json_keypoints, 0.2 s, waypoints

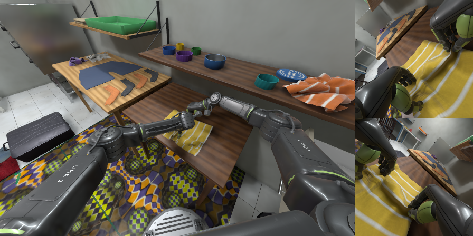R 636 -199 786, 9 13 -99, 59 79 16, 0, tips 15 36 125, 21 50 126, 5 52 126, -13 47 122, -27 49 109. L 534 -80 771, -2 0 -100, -89 -46 2, 53, tips 15 -13 125, 21 -81 125, 4 -80 125, -13 -81 122, -27 -83 109. Base. Head -10 45. Camera 104 -17 1337, 69 -12 -71, -18 -98 0
{"right": {"points": [625.2, -214.5, 904.8, 630.2, -206.8, 784.7, 642.3, -190.7, 788.0], "thumb": [14.9, 35.8, 124.9], "index": [21.4, 49.9, 125.5], "middle": [4.7, 52.4, 125.9], "ring": [-12.8, 46.8, 121.9], "little": [-27.2, 49.2, 109.4]}, "left": {"points": [536.3, -79.4, 891.3, 501.3, -96.4, 772.0, 566.1, -62.8, 770.6], "thumb": [14.6, -12.6, 124.7], "index": [21.0, -80.8, 125.1], "middle": [3.9, -80.4, 125.2], "ring": [-12.6, -81.3, 121.5], "little": [-27.3, -82.9, 108.9]}, "base": [0.0, 0.0, 0.000], "head": [-0.176, 0.785]}

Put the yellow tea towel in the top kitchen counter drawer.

{"right": {"points": [625.2, -214.4, 904.8, 630.3, -206.6, 784.8, 642.1, -190.8, 787.9], "thumb": [19.1, 71.4, 107.7], "index": [18.7, 29.8, 116.1], "middle": [4.9, 42.4, 120.8], "ring": [-12.8, 47.5, 121.8], "little": [-27.1, 49.2, 109.4]}, "left": {"points": [535.0, -79.4, 897.5, 500.8, -96.1, 778.0, 565.3, -62.2, 777.1], "thumb": [14.7, -12.5, 124.7], "index": [20.9, -80.9, 125.1], "middle": [4.0, -80.8, 124.9], "ring": [-12.7, -81.3, 121.5], "little": [-27.5, -82.2, 109.7]}, "base": [0.1, 0.0, 0.000]}
